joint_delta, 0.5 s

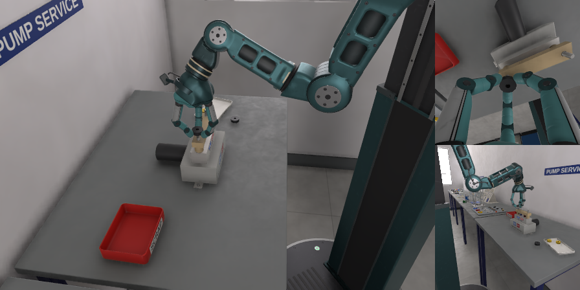R joints 47 10 106 28 -86 139, 385 -250 161, 0 0 -100, -100 0 0, 23, tips 0 -19 152, 18 10 152, -18 10 152. Torso joints 825. Base. Camera 643 434 687, -33 -71 -62, -90 44 -3

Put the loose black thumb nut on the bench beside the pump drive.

R437497517474507552485t500510495i486491492m513492493 B500500500
